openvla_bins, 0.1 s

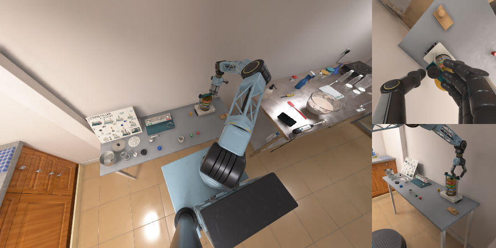R 299 -345 1285, 0 52 85, -47 75 -46, 38, tips 0 -32 176, 30 29 178, 0 30 178, -30 29 178. Camera 1201, 0 -52 -85

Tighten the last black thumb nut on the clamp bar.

128 128 128 128 114 105 65 128 128 128 128 128 128 128 128 128 128 128 128
